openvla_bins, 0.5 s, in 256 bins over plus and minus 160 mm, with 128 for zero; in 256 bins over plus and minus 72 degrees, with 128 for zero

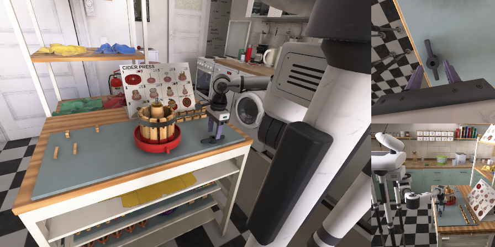R 127 41 785, -5 87 50, -40 -47 79, 50. Base. Camera 477, 5 -87 -49

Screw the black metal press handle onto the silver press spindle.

127 147 138 128 128 128 24 128 128 128
